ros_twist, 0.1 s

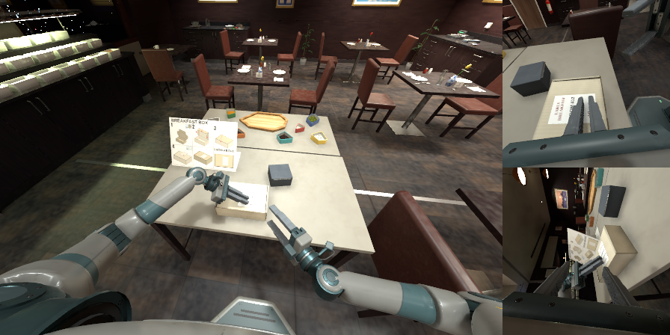R 454 -27 984, 77 62 -15, -19 0 -98, 80. L 567 96 900, 7 -76 -64, -100 -9 -1, 12. Base. Camera 134 11 1579, 69 9 -72, 13 -99 0

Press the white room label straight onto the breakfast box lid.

right_twist: {linear: {x: 0.000, y: 0.000, z: 0.000}, angular: {x: 0.00, y: 0.00, z: 0.00}}
right_gripper: {position: 0.080}
left_twist: {linear: {x: 0.001, y: 0.000, z: -0.008}, angular: {x: 0.00, y: 0.00, z: 0.00}}
left_gripper: {position: 0.012}
cmd_vel: {linear: {x: 0.000, y: 0.000}, angular: {z: 0.00}}
